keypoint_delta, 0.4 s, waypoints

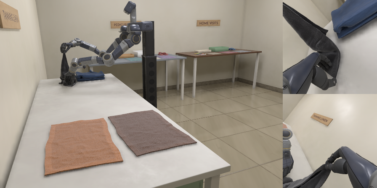R -764 202 2195, -26 77 -58, -32 -64 -70, 0, tips 18 42 126, 22 55 127, 9 57 128, -13 47 121, -28 49 109. L -668 477 2002, -11 99 -9, 62 0 -79, 42, tips 15 -18 124, 21 -75 125, 4 -75 125, -12 -76 122, -28 -78 109. Base. Camera 1301, -1 28 96, 100 3 0

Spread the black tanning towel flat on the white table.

R500500500t504547472i496473486m495482490r500500500l501500500 L500503501497500503503500496t500500500m500500500r500500500l500500500 B500500500
